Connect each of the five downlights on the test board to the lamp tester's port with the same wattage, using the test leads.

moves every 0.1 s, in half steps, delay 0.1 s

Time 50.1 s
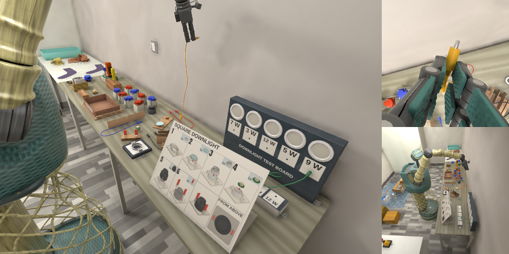C532 R505530519523591536524530408011e431451396

R547420445488474484500e522492450
R550456442485474484500
R554484438486474485500
R557494433486476485500
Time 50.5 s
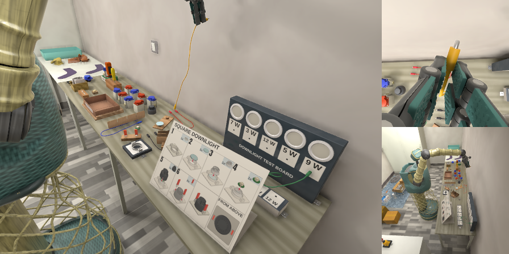C532 R516514506527591532544518412011e437450386

R558500427486476485500
R555506427485478487500
R552528427486482488500
R551554428488486490500e527506456
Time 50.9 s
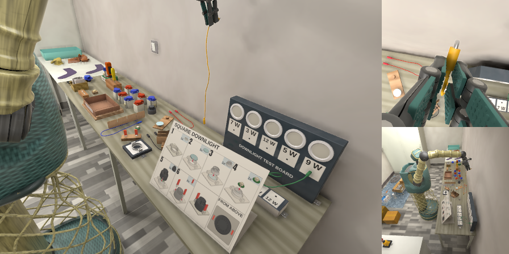C532 R528515490531591528560504420011e442450376

R545582425490490493500
R541598421
R535606421497500497500
R529604426
